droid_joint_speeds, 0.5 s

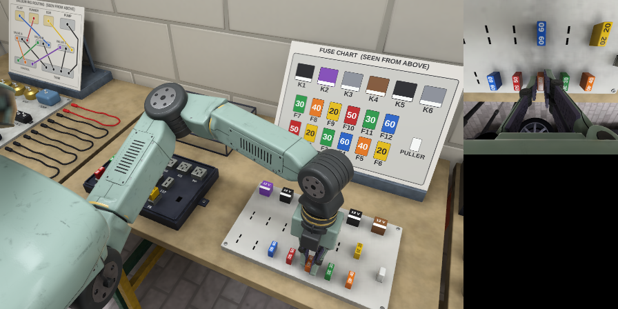R joints -9 109 82 113 69 90 -106, 499 -335 24, -1 0 -100, 2 -100 0, 12. Torso joints 584. Base. Camera 80 -411 675, 65 39 -65, 47 -88 -5

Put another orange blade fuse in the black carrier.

[0.00, 0.03, -0.05, -0.03, -0.05, 0.04, 0.01, 1.00, 0.000, 0.000, 0.000, 0.000]
